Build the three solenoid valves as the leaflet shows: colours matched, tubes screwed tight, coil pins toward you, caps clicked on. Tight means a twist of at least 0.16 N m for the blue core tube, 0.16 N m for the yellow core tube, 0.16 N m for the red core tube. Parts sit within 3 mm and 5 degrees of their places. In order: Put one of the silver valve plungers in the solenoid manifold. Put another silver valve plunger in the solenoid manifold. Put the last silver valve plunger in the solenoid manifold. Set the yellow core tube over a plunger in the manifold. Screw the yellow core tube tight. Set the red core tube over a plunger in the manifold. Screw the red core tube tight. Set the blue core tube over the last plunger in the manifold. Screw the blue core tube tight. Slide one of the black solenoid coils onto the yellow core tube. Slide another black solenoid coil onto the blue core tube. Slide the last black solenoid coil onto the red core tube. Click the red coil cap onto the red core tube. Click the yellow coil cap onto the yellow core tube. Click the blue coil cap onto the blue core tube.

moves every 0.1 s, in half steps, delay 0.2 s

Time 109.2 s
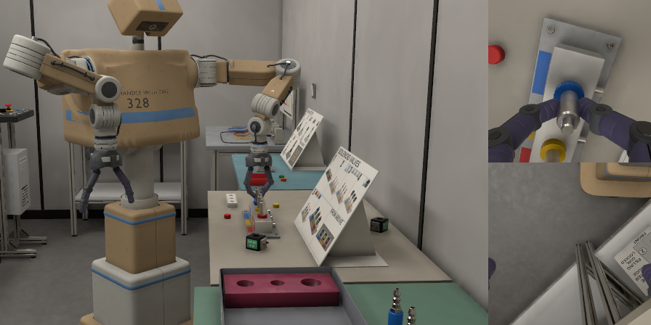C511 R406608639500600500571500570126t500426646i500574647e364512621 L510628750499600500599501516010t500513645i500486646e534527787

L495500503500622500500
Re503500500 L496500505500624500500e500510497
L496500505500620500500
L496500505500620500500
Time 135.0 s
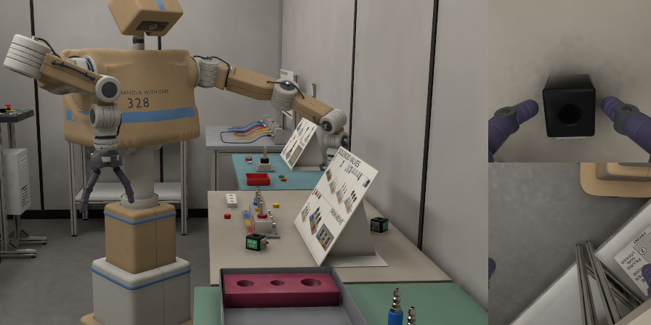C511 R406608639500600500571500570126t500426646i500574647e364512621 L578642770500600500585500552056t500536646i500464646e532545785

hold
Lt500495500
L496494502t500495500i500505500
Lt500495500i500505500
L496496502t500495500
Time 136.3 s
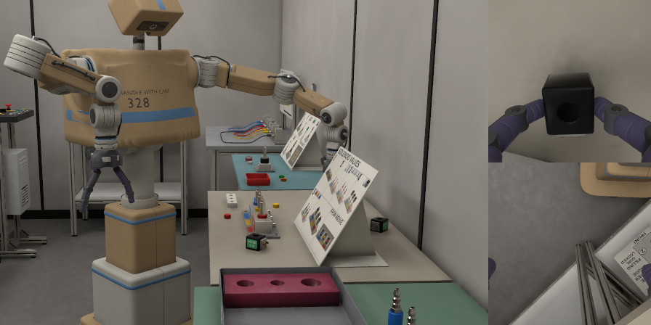C511 R407608639500600500571500570126t500426646i500574647e364512621 L576633769501600500593499536036t500526645i500474646e534535795

L399440479500582503500e496456547
L393440473500584503500e495464533
L390440465500584500500e496470517
L389446459502584501500e501472496
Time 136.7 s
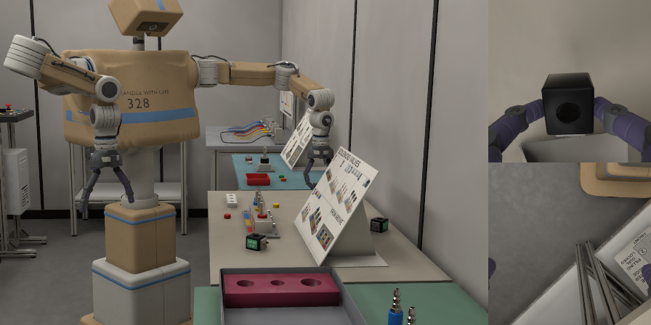C511 R406608639500600500571500570126t500426646i500574647e364512621 L559621765501600500598499483036t500526645i500474646e533526807

L393448449500584503500e503464469
L397452439502584504500e506452439
L400460429503584503500e505452415
L404470422502582501500e502464401
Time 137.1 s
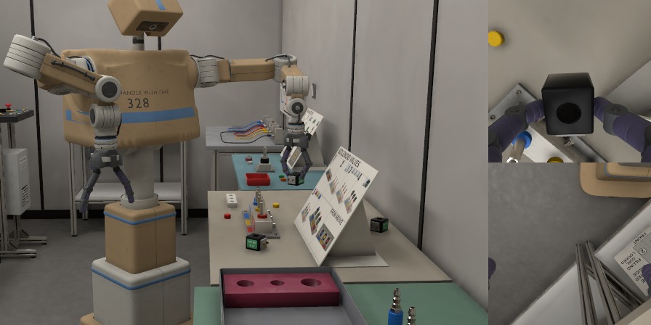C511 R406608639500600500571500570126t500426646i500574647e364512621 L538610756501600499571498430036t500526645i500474646e533519803

L414482420500570503500e496478398
L419492422500558503500e490486396
L435504435500540503500
L451512450499526502500
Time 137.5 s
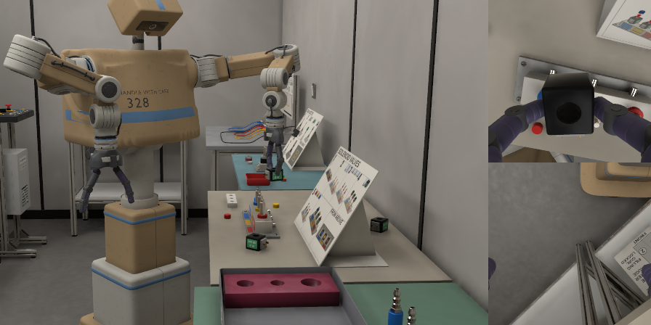C511 R406608639500600500571500570126t500426646i500574647e364512621 L519605739501600500524500403036t500526645i500474646e533513783

L472522471499514502500
L485528487
L494520498
hold
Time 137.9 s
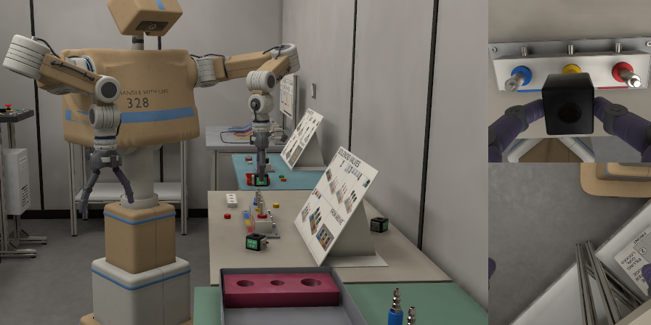C511 R406608639500600500571500570126t500426646i500574647e364512621 L511609730500600500507500400036t500526645i500474646e531515772

hold
hold
hold
hold
L502498504
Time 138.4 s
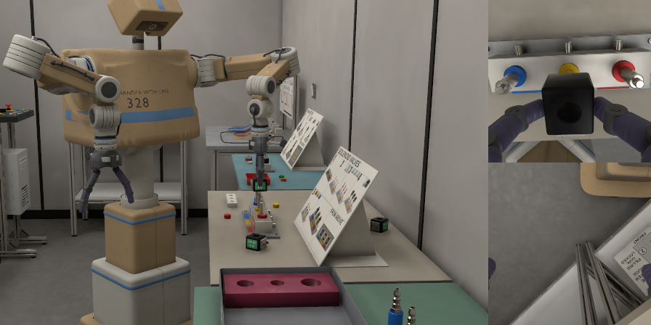C511 R406608639500600500571500570126t500426646i500574647e364512621 L510611729500600500507500400036t500526645i500474646e531516772

hold
hold
hold
L500502503
L500510503503500500500
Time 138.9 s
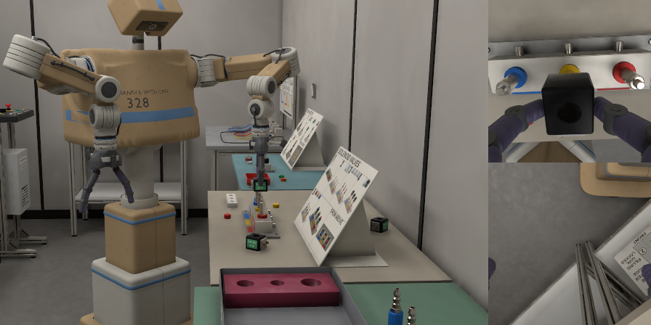C511 R406608639500600500571500570126t500426646i500574647e364512621 L511611730500600500507500400036t500526645i500474646e531516772

L500522503
L499532502
L499540502
L499544504
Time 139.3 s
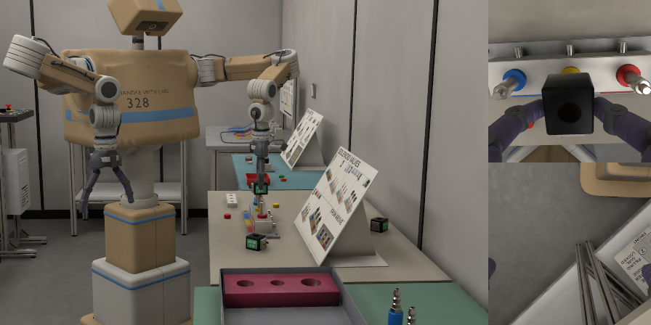C511 R406608639500600500571500570126t500426646i500574647e364512621 L511616730500600501507501400036t500526645i500474646e531520770

L499542504
L500536503
L499520502
hold
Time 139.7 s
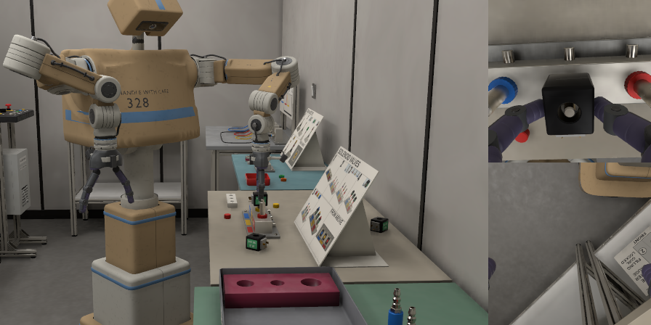C511 R406608639500600500571500570126t500426646i500574647e364512621 L511625730500600502507502400035t500526645i500474646e531526769

hold
L499502504t500489497i500517495
Lt500499500i500501500
Lt500502500i500498500
L499496502t500504500i500496500
L499478502t500510500i500490500
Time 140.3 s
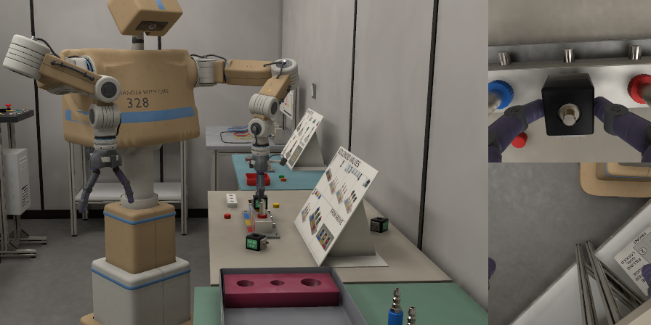C511 R406608639500600500571500570126t500426646i500574647e364512621 L511626730500600501507501400038t500527646i500473646e531527769

L499456504500498500500t500515500i500486500
L499442507500492500500t500511500i500490500e504460514
L498436514500486500500t500505500e503456518
L500452534500474500500e507468535
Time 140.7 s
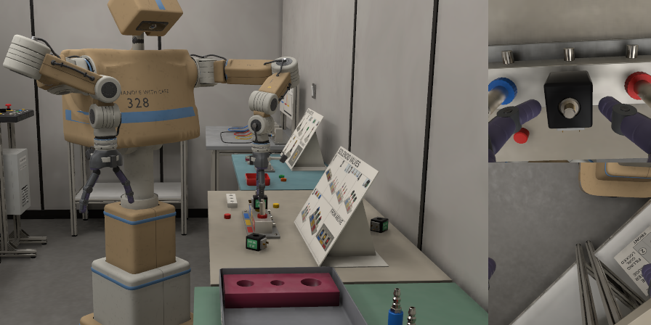C511 R406608639500600500571500570126t500426646i500574647e364512621 L511621730500600501508501400061t500540646i500462646e531522771

L501468557500462500500
L501492581502450501500
L504502599500440500500
L505512613500434500500
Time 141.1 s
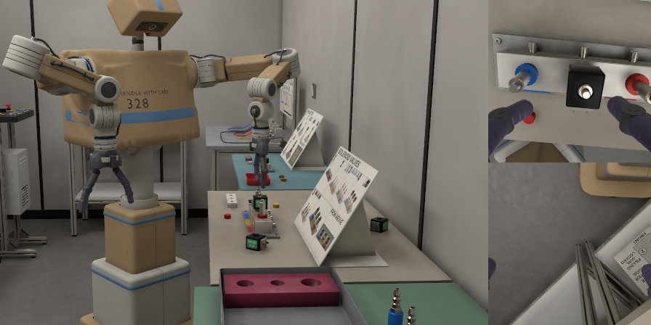C511 R406608639500600500571500570126t500426646i500574647e364512621 L511613738500600500529500404066t500542646i500459646e533518782

L504514617500434500500
L502516610502436501500
L501520602502436501500
L501538596500436500500
